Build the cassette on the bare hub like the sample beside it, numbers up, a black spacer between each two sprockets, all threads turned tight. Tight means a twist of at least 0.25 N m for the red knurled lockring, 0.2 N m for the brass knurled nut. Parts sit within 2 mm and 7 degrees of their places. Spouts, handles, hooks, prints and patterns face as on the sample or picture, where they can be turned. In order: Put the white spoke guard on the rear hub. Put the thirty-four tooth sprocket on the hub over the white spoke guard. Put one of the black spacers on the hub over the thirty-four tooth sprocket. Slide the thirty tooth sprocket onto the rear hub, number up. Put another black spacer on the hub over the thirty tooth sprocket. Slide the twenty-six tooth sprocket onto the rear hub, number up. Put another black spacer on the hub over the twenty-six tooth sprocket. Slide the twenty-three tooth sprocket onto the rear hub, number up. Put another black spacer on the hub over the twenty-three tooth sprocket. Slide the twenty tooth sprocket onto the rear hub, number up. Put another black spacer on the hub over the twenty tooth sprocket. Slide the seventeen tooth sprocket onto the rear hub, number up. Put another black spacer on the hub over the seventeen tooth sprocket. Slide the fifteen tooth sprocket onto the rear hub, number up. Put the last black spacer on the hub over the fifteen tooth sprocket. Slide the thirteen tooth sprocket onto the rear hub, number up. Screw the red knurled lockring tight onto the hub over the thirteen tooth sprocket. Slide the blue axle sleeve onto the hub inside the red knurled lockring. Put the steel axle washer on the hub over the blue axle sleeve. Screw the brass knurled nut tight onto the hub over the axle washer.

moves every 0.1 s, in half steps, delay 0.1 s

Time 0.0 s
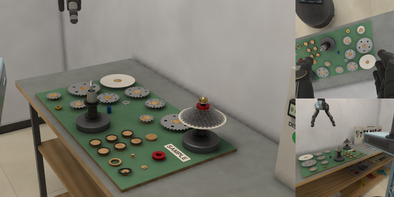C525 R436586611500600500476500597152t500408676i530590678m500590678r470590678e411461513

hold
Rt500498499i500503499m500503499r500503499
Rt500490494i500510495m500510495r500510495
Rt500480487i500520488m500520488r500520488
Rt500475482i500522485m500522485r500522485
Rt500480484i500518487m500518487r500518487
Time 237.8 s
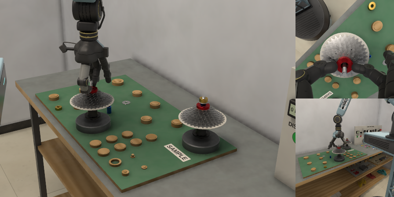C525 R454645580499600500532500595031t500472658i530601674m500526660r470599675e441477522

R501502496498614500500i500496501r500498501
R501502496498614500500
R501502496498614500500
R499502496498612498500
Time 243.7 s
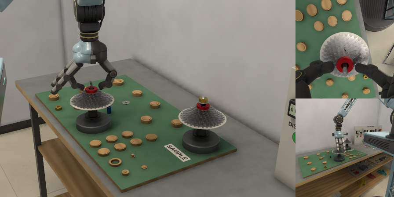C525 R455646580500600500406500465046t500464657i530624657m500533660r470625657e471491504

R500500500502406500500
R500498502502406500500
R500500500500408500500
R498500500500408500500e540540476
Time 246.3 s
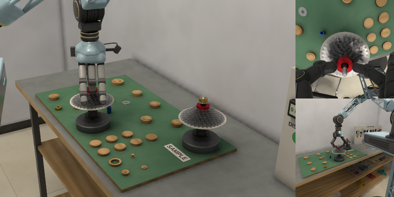C525 R455646580500600500517500401033t500471658i530613667m500527660r470617663e486506494

R500500500500562500500t500507497i500503498m500488495r500494504
R500500500500582500500e475470515
R500500500498588500500t500508497i500500499m500486494r500495503
R500500500498590500500i500499501r500496503
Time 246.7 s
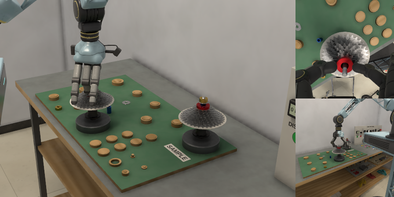C525 R455646580500600500480500402033t500471658i530615666m500527660r470609668e482501496

R500500500498592500500t500509496i500498501m500485493r500496503
R500500500498592500500i500495503m500484493r500496502e466468523
R500500500498594500500i500498502m500483492
R500500500498596500500
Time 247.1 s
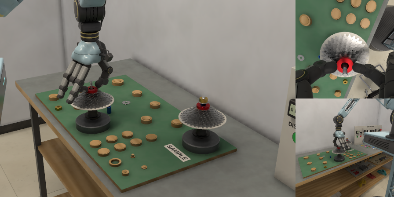C525 R455646580500600500423500436033t500471658i530609669m500528660r470605672e475494501

R500500500498596500500t500510495i500504497m500481491r500497502e460470526
R500500500500596500500
R500500500500596500500t500511495i500501499m500480490r500495502
R500500500498598500500
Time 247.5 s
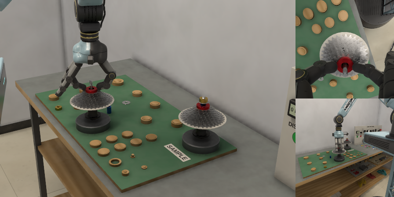C525 R455646579500600501400500500033t500471658i530607671m500528660r470601673e466488506

R500500500498600500500t500512495i500503498m500479490r500496502e459480529
R500500500498602500500
R502502500498604500500
R502502500498606500500
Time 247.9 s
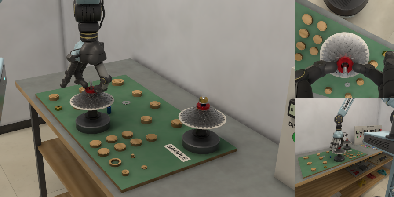C525 R454646580500600500432500573033t500471658i530606672m500528661r470596676e455481514

R502502500498606500500i500502499r500498500
R502502500498608500500
R502502500498608498500
R502502500498610498500
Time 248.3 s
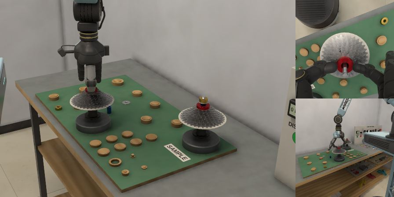C525 R454646580499600500494500600033t500471658i530607671m500528660r470594676e447479519

R502502500500610498500
R504502499500610500500
R504502497498610500500
R504502497498610500500e462498526
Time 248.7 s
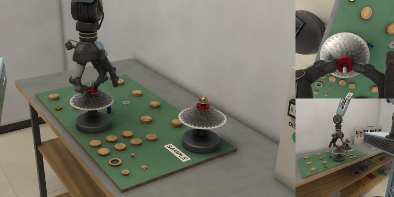C525 R454646580500600500567500574033t500471658i530608670m500527660r470594676e437476526

R502502498500606498500
R502502498500594498500
R502502498500574500500
R502502498500542500500
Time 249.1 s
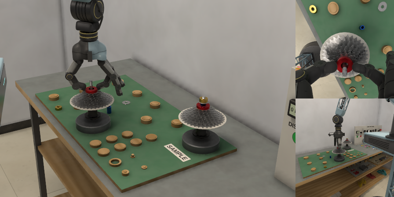C525 R454645581500600501600500508033t500471658i530608670m500527661r470594676e429475531

hold
hold
R502504498498524500500
R502504498498544500500
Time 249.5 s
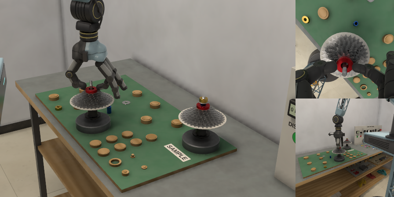C525 R454645581500600501599500490033t500471658i530608670m500527661r470594676e427475532

R500504498500534500500
R500504498500514500500
hold
hold
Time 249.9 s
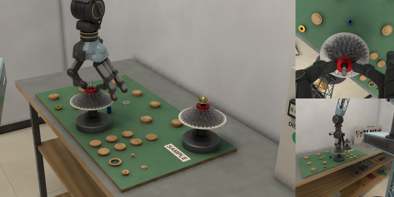C525 R454645581500600501595500470033t500470659i530608670m500526660r470594676e424475533

R497504496498514500500
R499504496498526500500
R500504498500522500500
hold
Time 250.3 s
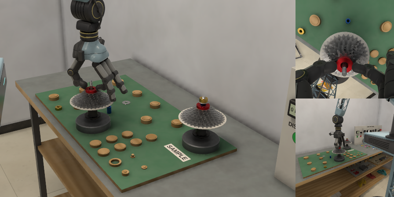C525 R454645580500600500592500461033t500470659i530608670m500526660r470594676e423475534

hold
R498504498500522500500
R498504498498542500500
R498502498498534500500t500513493m500482492
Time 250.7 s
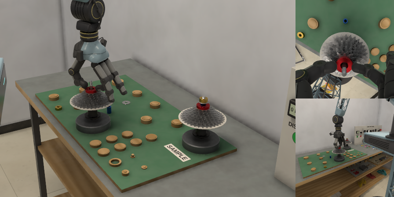C525 R454645580500600501588500453032t500470659i530608670m500526660r470594676e422475535

hold
hold
R500504498500516500500
R500504498500528500500
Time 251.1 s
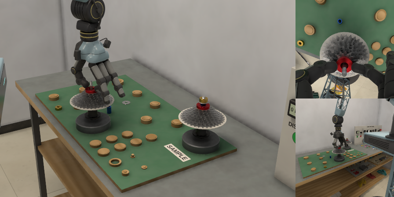C525 R454645580500600500580500440031t500471658i530608670m500525660r470594676e420476536

R498502498500522500500
hold
hold
Rt500510495m500486494
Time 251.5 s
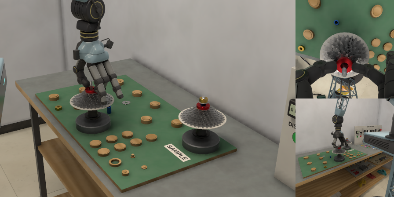C525 R455645581500600500573500431032t500471658i530608670m500526660r470594676e419476537

Rt500503498m500495498
Rt500499500m500500501
Rm500501500
Rt500498500
R500502498m500502500
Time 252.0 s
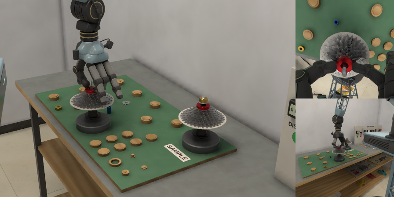C525 R454646580500600500572500431033t500470658i530608670m500527660r470594676e419476537

Rt500496500i500502499m500504500r500504498
Rt500494500i500507495m500507500r500512494
R500500500t500496500i500511492m500505500r500516491
Rr500520488
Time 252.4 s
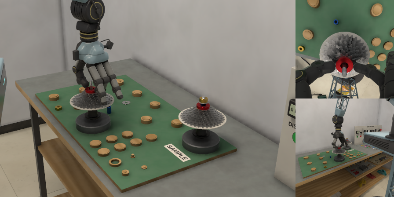C525 R454646580500600500572500431042t500466658i530611668m500532660r470602672e419476537

Ri500509493r500514491
Ri500508493r500510493
Ri500505496r500508494
Ri500504496
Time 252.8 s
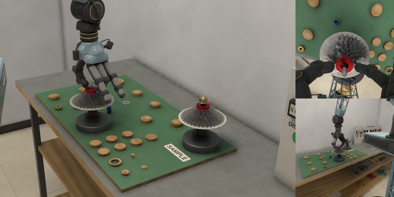C525 R454646580500600500572500431045t500465658i530621660m500533660r470619661e419476537

Rr500504497
hold
R500496500
R500492500
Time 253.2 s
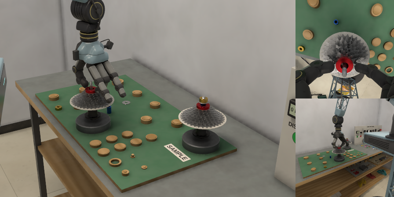C525 R454646580500600500572500431045t500465658i530624657m500533660r470625657e419476537

R500486500
R500478498m500498500
R500466498t500503500m500495500
R500460500t500507500m500495500
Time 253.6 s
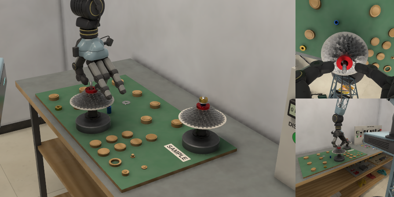C525 R454641580500600500572500430043t500465658i530624657m500531660r470625657e417473534

R504468509500496500500m500495500
R508486521500490500500t500505500m500495500
R519512543500482500500t500504500
R529534564500474500500e541540543
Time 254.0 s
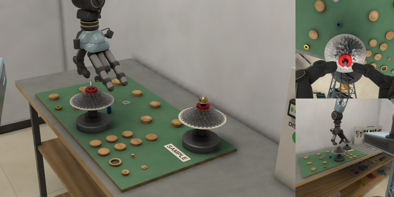C525 R455637583500600500575500434031t500471658i530624657m500526660r470625657e415472532

R537558580500466500500t500502499i500498502m500494498r500499501
R542572587500462500500t500499500i500501500m500499500r500500499
R536580576500466500500t500499499m500499499
R526582558502474500500t500501500m500502501r500502498
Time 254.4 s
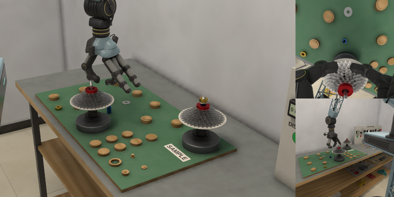C525 R463649600500600499589500454026t500473658i530625657m500522659r470623659e425483544

R515572534504486499500r500503497
R507558515504494499500r500503497
R503540504502498500500r500505496
R500524500
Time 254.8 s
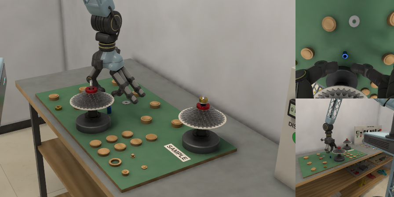C525 R466663606500600500593500463027t500474658i530623658m500524660r470620661e433496554

R500510500
R500502498r500503497
hold
hold
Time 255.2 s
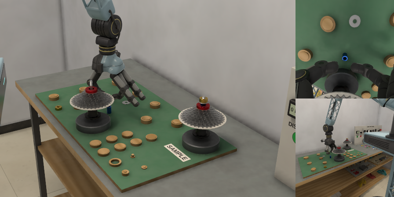C525 R466666606500600500593500463026t500474658i530623658m500524660r470624658e434498555

R500512500
R500526500
R500540500
R500544498
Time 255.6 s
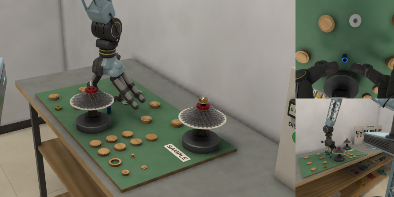C525 R466669606500600500593500463026t500474658i530623658m500524660r470623659e435500556

R500540498
R500532500
R500522500
R500514498500498498500
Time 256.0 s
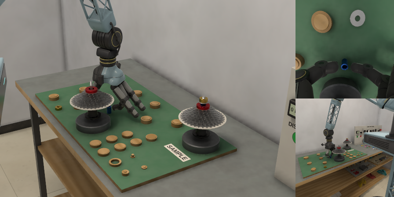C525 R466678606500600500593500463026t500474658i530623658m500524660r470623659e437507560

R500504500
hold
hold
hold
hold
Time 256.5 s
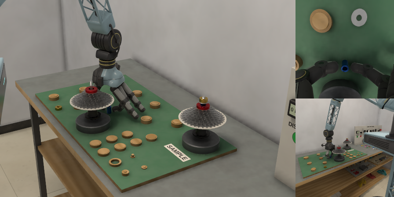C525 R466678606500600500593500464026t500474658i530623658m500524660r470623659e436507561

Rt500502500m500498500r500502498
Rt500505500m500495500
hold
Rt500504500m500495500
Rt500503500m500495500
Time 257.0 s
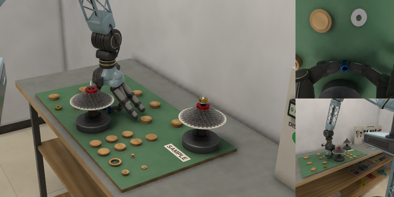C525 R466678606500600500593500464018t500478658i530623658m500519660r470622660e436507561

Rt500503500m500495500
Rt500499500m500499500
Rt500500499i500500499m500497498r500502498
Rt500501498i500496503r500498502
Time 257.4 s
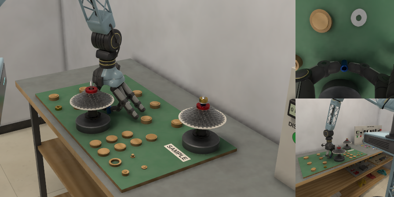C525 R466678606500600500593500464015t500479658i530623658m500517661r470622660e436507561

Rt500503498i500495504m500496498r500496503
Rt500503499i500497503r500495504
Ri500499501r500496503
Rr500495504
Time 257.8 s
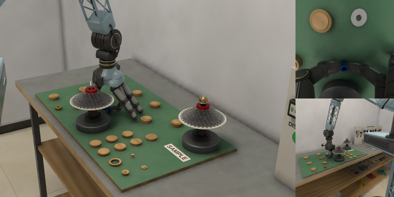C525 R466678606500600500593500464013t500479657i530615665m500516660r470617664e436507561

hold
R500496500i500499501
R500490500r500500499
R500480500
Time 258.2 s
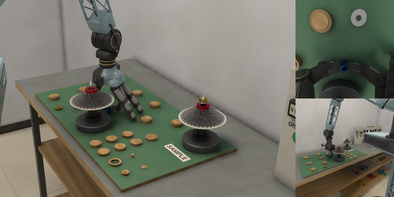C525 R466678606500600500593500464013t500480657i530614666m500516660r470613667e436507561

R500470498r500500499
R500448498r500494504
R500424498
R499402496
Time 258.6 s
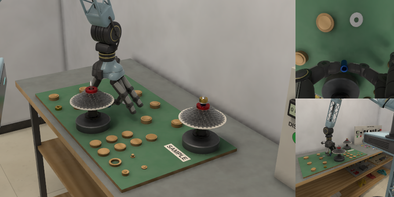C525 R466669606501600500593499464013t500480657i530614666m500516660r470610668e434502558

R496392489
R486388472
R476390450e463416420
R465400426
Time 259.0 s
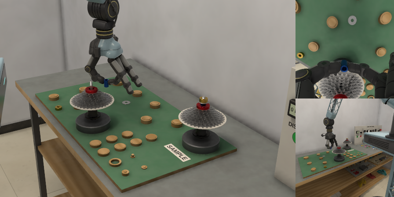C525 R464647602501600500593499464013t500480657i530614666m500516660r470606671e428487547

R459418408
R460446412
R467470427
R478494453
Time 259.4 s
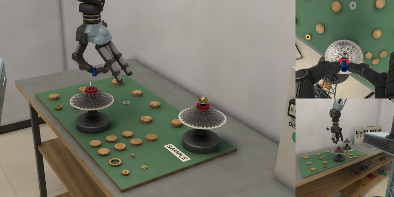C525 R456631583501600501593499464013t500480657i530614666m500516660r470606671e418469526

R489506476
R496510491
R500508498
hold
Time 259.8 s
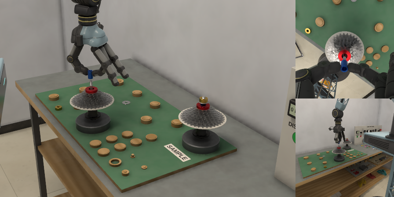C525 R454633580501600500593499464013t500480657i530614666m500516660r470606671e417468525

R500502500
hold
hold
R500502500
R500504500
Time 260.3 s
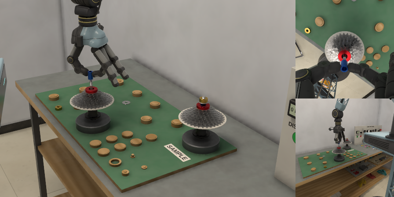C525 R454633580500600500593499464013t500480657i530614666m500516660r470606671e418469526

R500508500
R500510500
R500512500
R502512500
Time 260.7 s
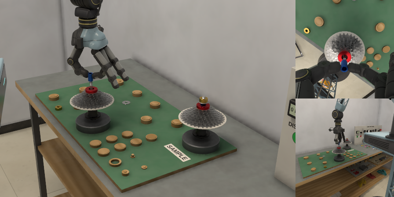C525 R454635580500600500593500464013t500480657i530614666m500516660r470606671e418470527

R500516498
R500520498
R500524500
R500522500
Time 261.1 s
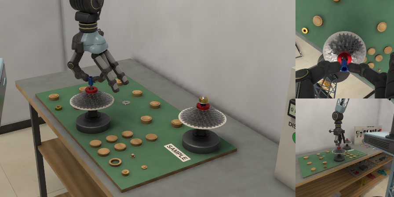C525 R454639580500600500593500464013t500480657i530614666m500516660r470606671e420471529

R500522500
R500522498
R500518500
R500512500
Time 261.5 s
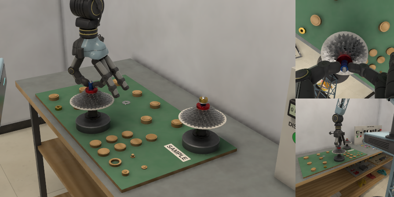C525 R454643580500600500593500464013t500480657i530614666m500516660r470606671e422474532

R500506500
hold
hold
hold
